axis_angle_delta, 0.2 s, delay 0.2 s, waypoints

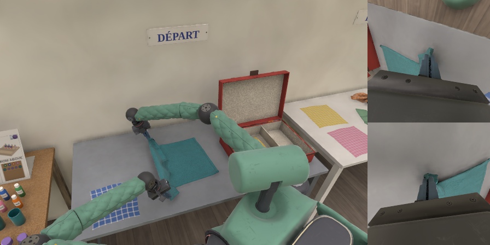R 997 -169 64, -20 -32 -92, -34 -86 38, 2. L 539 15 64, -15 -50 -85, 34 78 -52, 2. Base. Camera -110 493 1192, 59 -52 -62, -65 -76 1

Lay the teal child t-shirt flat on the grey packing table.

right position: 0.7 2.0 -3.0; rotation: -0.82 -0.43 0.38 0.4; gripper: 0.0
left position: 0.8 2.2 -3.0; rotation: -0.87 0.49 -0.01 0.6; gripper: 0.0
base: 0.0 0.0 0.0
